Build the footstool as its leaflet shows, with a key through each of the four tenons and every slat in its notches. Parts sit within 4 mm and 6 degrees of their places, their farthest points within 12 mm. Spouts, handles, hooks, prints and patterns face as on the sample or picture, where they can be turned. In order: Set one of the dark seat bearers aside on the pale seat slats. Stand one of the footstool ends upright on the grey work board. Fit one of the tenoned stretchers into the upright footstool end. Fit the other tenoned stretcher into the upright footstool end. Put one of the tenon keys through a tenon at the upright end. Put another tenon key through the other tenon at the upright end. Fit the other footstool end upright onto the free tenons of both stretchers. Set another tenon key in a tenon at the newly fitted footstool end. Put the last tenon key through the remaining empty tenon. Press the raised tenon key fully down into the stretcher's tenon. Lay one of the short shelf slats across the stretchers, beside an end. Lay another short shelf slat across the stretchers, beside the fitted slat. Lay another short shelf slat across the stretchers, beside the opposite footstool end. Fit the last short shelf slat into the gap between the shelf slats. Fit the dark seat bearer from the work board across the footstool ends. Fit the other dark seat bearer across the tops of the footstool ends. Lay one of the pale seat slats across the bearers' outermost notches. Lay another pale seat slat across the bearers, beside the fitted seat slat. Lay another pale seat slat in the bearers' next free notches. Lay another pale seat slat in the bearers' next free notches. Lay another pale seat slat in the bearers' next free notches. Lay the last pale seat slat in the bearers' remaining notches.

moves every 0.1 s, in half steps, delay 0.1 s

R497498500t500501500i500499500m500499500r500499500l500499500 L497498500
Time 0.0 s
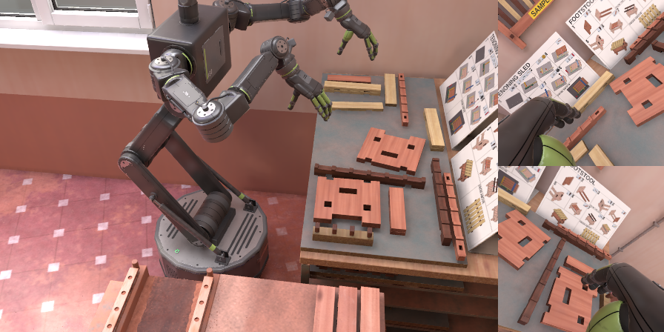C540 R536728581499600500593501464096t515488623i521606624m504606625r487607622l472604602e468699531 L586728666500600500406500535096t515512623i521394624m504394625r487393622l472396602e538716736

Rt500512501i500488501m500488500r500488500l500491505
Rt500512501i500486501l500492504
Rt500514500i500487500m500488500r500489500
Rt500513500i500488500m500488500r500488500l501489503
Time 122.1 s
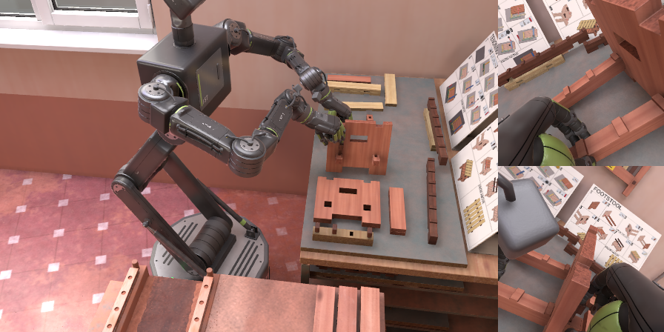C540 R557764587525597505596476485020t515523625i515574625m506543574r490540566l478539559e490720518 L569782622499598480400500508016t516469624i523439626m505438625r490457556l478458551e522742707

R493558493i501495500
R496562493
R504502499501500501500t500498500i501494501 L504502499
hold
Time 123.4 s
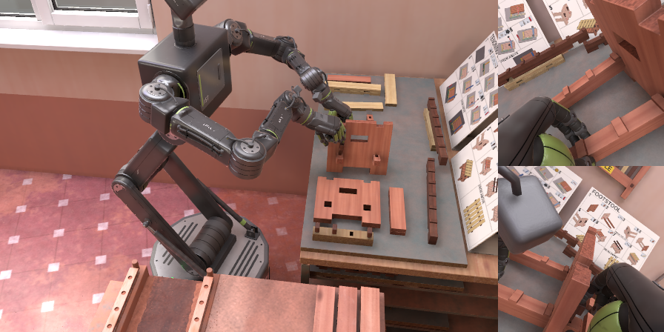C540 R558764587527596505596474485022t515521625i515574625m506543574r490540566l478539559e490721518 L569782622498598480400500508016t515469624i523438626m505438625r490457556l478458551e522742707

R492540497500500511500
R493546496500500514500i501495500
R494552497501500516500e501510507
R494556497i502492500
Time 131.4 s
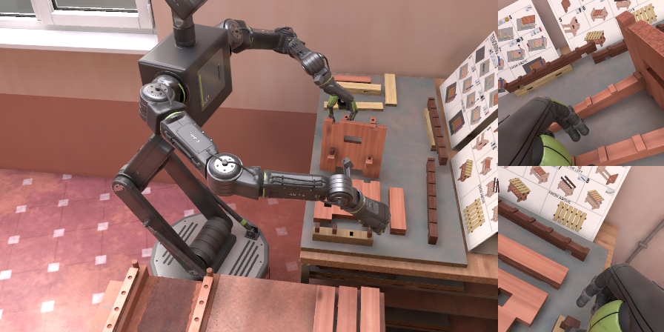C540 R576774505503596528599502485015t515526625i515568625m506544574r490540567l478539559e475720501 L570770626498597477400500509037t515479624i523428625m506427625r490460566l479461560e523736712

R497502500500502500500
R497506500501502499500
R494514500500502497500
R494520500500504497500
R494520500500504497500
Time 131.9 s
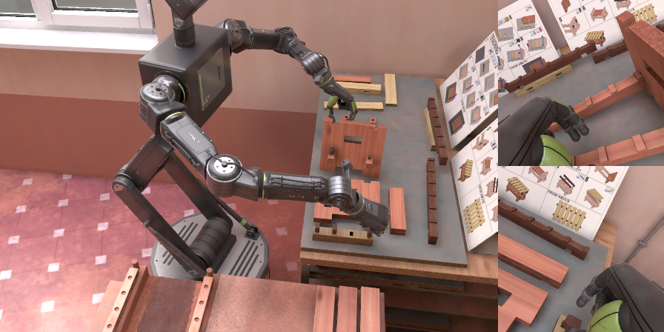C540 R576776505504596528599501484015t515526625i515568625m506544574r490540567l478539559e475721501 L571770626498597477400500509037t515479624i523428625m506427625r490460566l479461560e523736712

R497518500
R497514500
R499508501
hold
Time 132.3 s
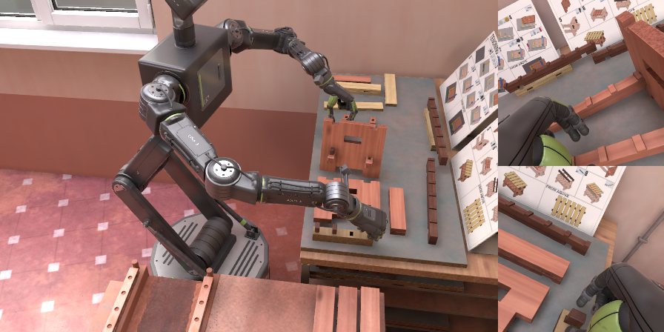C540 R575781505505596528598500482015t515526625i515568625m506544574r490540567l478539559e474724501 L570770626498597477400500509037t515479624i523428625m506427625r490460566l479461560e523736712

R497498500
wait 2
Rt500507499i500496500
hold
Rt500506500i500496500
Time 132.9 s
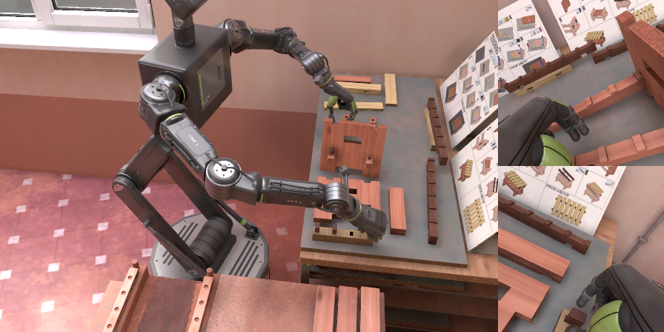C540 R575781505505596528598500482013t515528625i515567625m506543574r490540567l478539559e474724501 L570770626498597477400500509037t515479624i523428625m506427625r490460566l479461560e523736712

Ri500496500
Rt500503500i500496500
Rt500504500i501496500
Rt500504500i501496500
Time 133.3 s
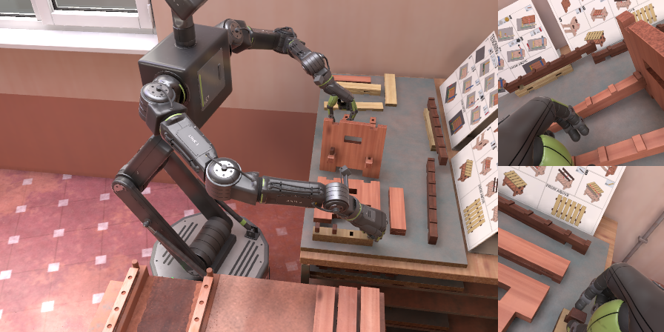C540 R575781505505596528598500482004t515534624i515562625m506543574r490540567l478539559e474724501 L571770626498597477400500509037t515479624i523428625m506427625r490460566l479461560e523736712

Rt499500500i500499500
Rt500504498i500495498m500500499r500500498l500500499
Rt501507497i501493497m500500497r500500497l501500497
Ri501494498r500500497 L501496499
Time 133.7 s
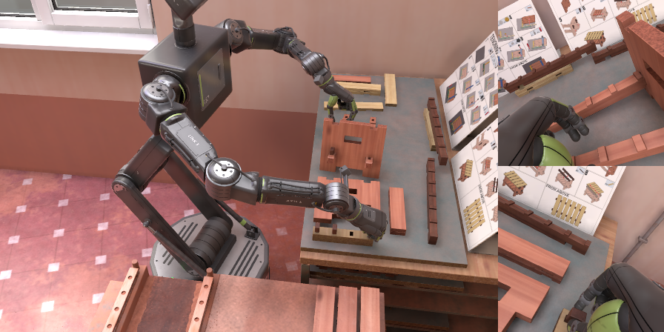C540 R575781505505596528598500482002t515535624i516560625m506543574r490540566l478539559e474724501 L570770626498597477400500509037t515479624i523428625m506427625r490460566l479461560e523736712

R497494500t501507498m500500497r500500497l501501497 L509496495501502499500
R497488500m500500497r500500497 L519494490
R497478500m500500497r500500497l500500498 L536496482503506500500
R499466501m500500497r500500497l500500498 L553498474504508499500
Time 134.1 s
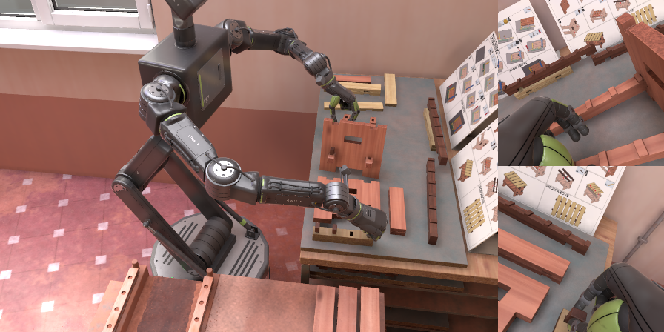C540 R575781505505596528598500482001t515536624i516560625m506544570r490540562l479540555e474723501 L573769625498597478400500510037t515479624i523428625m506427625r490460566l479461560e524736710

R499456501 L567504469506510497500
R497448506m500500497r500501498l500501498e500470492 L573508466506510497500
R500444520 L567512469504510496500
R503448538497500500500 L554516476504508496500
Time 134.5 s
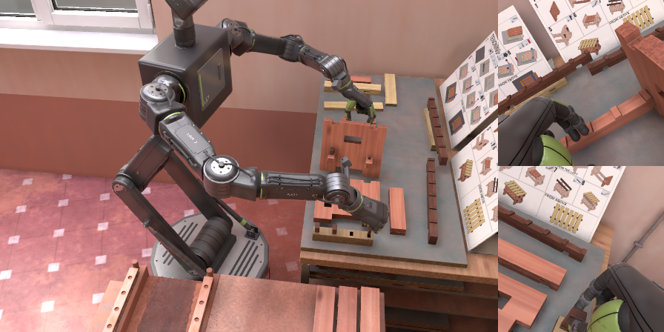C540 R576772506505596528598500482001t515536624i516560625m506544567r490540559l479540553e473719499 L587770619497598482401500517037t515479624i523428625m506427625r490460566l479461560e530739700

R506456564496502501500m500501499r499501499l500501500 L536516485503506497500
R508458586496504501500 L519512490
R511466601493504501500
R513472606493504501500e539470529 L500500500
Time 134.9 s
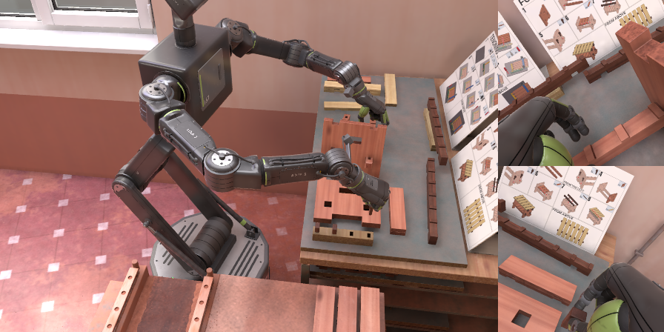C540 R577762518505597525598500481001t515536624i516560625m506545565r490542558l478541552e475713499 L596774615497599484402501522037t515479624i523428625m506427625r490460566l479461560e533740693

R513476609493504501500
R513480609493504501500
R513482609494504503500
R512486608494504503500
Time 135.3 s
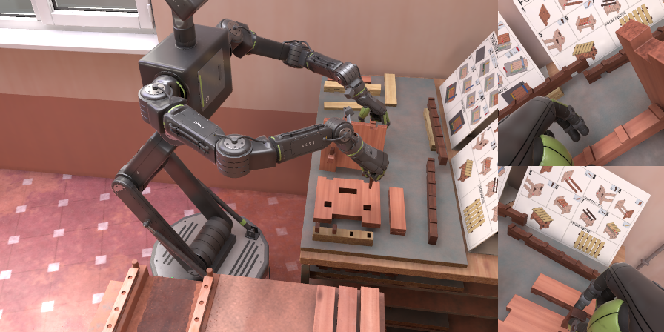C540 R581758542505598519598499478002t515536624i516560625m506545564r490542558l478541552e483708507 L596774615498599484402501522037t515479624i523428625m506427625r490460566l479461560e533741693

R512488608493504501500
R510492606493504501500e549484572
R509500596493504501500 Le503494500
R508508581496504501500
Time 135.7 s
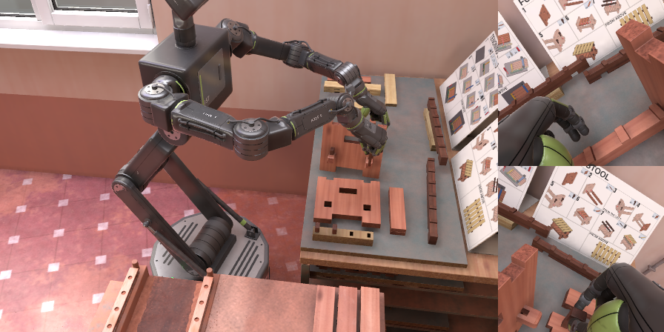C540 R584756565504599514597500475002t515536624i516560625m506545564r490542558l478541552e494705521 L596775615498599484402501522037t515479624i523428625m506427625r490460566l479461560e533741693

R506512555497502500500
R501512530
R498504513
hold
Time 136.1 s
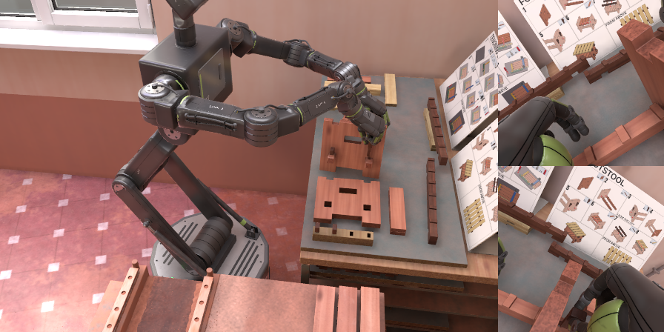C540 R586758578503599511596500473002t515536624i516560625m506545564r490542558l478541552e499705531 L596774615498599484402501521037t515479624i523428625m506427625r490460566l479461560e534740693

hold
hold
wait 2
R497498497
R496498496
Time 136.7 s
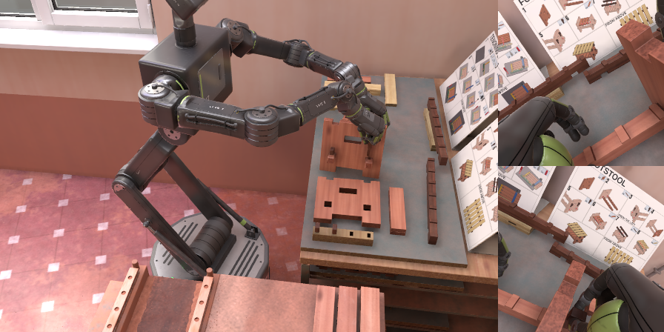C540 R586758579503599511596500473002t515536624i516560625m506545564r490542558l478541552e499705532 L596774615498599484402501522037t515479624i523428625m506427625r490460566l479461560e534740693

hold
hold
hold
L497504500
L499512501
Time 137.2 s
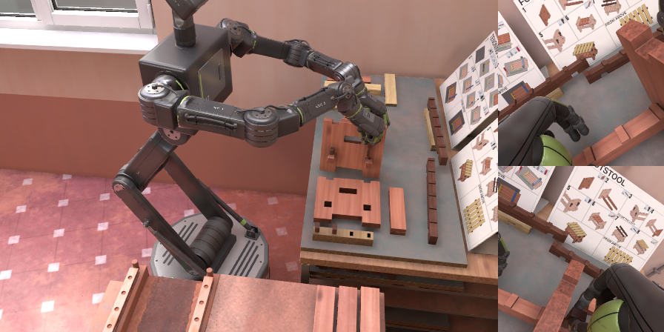C540 R586758579503599511596500473002t515536624i516560625m506545564r490542558l478541552e499705531 L596775615498599484402501522037t515479624i523428625m506427625r490460566l479461560e534740693

L499520501503500500500
R499496499 L499524499
Rt502506498r500501499 L497524497
L497520500
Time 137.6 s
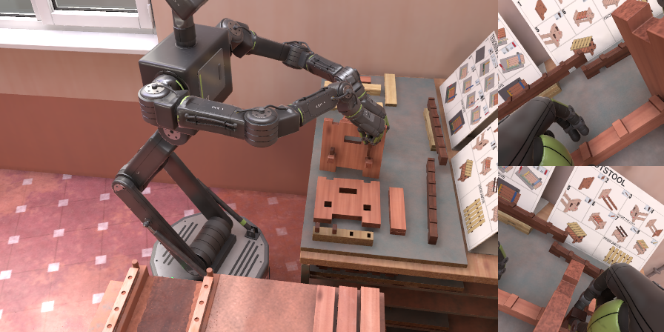C540 R586758578503599511596500473002t515536624i516560625m506545564r490542558l478541552e499705531 L596780615497599485402501522037t515479624i523428625m506427625r490460566l479461560e533742693

L497512500
L499506499
hold
L497498500500502500500
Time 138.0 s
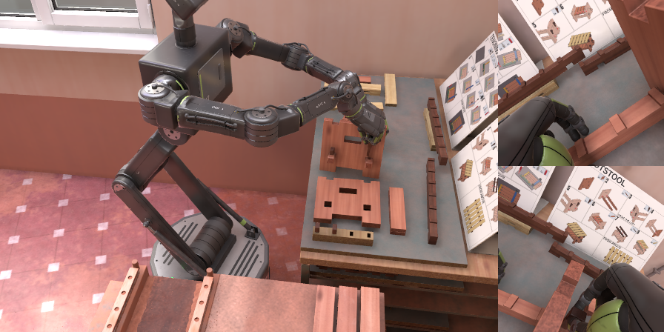C540 R586758579503599511596500473001t516536624i516560625m506545564r490542557l478541552e499705531 L597783615497599485402501522037t515479624i523428625m506427625r490460566l479461560e532743692

hold
hold
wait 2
Lt500496500i500505500m500505500
hold
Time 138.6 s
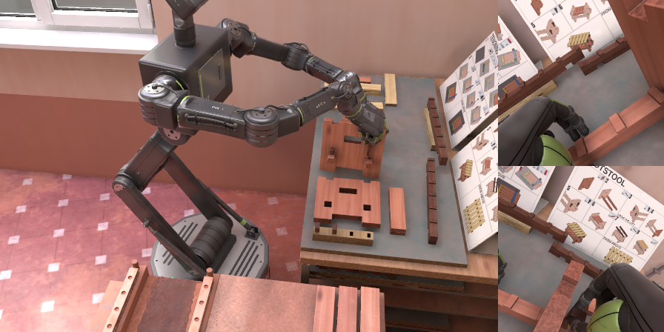C540 R586758579503599511596500473001t516536624i516560625m506545564r490542557l478541552e499705531 L596783615497599485403501522036t515479624i523428625m506428625r490460566l479461560e532743693

Lt500496500i500505500m500505500
Lt500496500i500505500m500505500
Li500505500m500505500
Lt500497500i500505500m500505500
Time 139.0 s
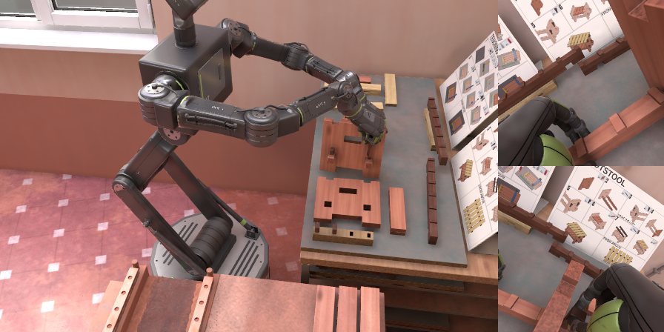C540 R586758579503599511596500473001t516536624i516560625m506545564r490542557l478541552e499705531 L596783615497599485403501522024t515474624i523435626m506435626r490460566l479461560e532743693

Lt500496501i501500500m500500499
Rt500506499i501493498 L496498498t500496500m500499499
Lt500497499i500503499m500503499
Lt501491497i499508498m500508498r500500498l500500498
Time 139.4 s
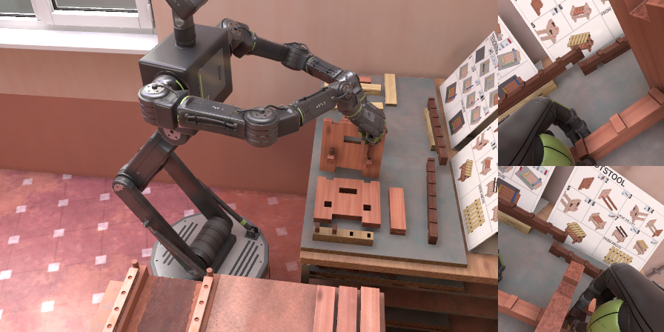C540 R586758579503599511596500473002t516536624i516560625m506545564r490542557l478541552e499705531 L596783615497599485403501522020t515471625i524435626m506435625r490460566l479461560e532743693

Lt502484495i498512497m499511497r500500497
Lt502481494i498511497m499510496r500500497l500500497
Li498511497r500500497
L499496499t502480494r500500497l501500498
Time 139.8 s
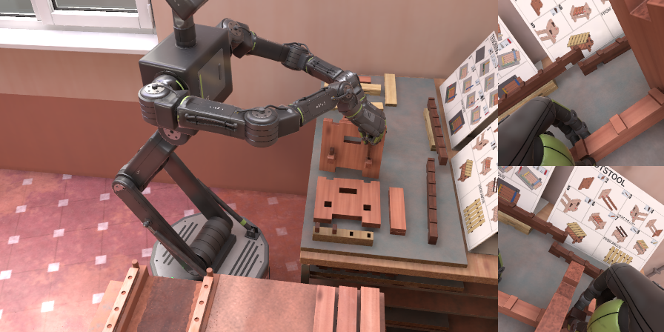C540 R586758578503599511596500473002t516536624i516559625m506545564r490542557l478541552e499705531 L596783615497599485403501522017t515470624i524438625m506438625r490460563l479461557e532743693

L500496494501502501500r500500497l501499498
L502494493501504501500i499510497r500500497l500499498
L502494493501506501500
L500494492m500509496r500499497l500500498
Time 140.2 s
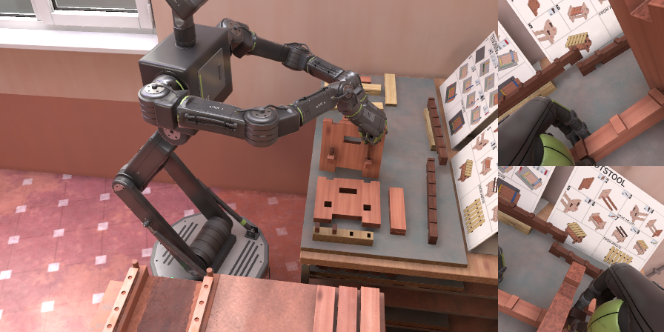C540 R586758579503599511596500473002t516536624i516559625m506545564r490542557l478541552e499705531 L597783614496599486403500524017t515470624i524439626m506438625r491460560l479460554e533743692

L499494493500502500500
L497496497l500499498
Lr499499499
hold
hold
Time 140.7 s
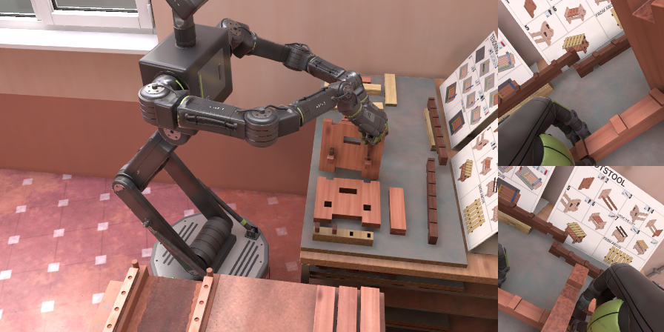C540 R586758578503599511596500473002t516536624i516559625m506545564r490542557l478541552e499705531 L597783614495599486403499526017t515470624i524439626m506438625r490459557l478459552e533743691

R497500500500502500500 Lr500499499
R497502500
R499506499
R500510497499502499500
R499512496
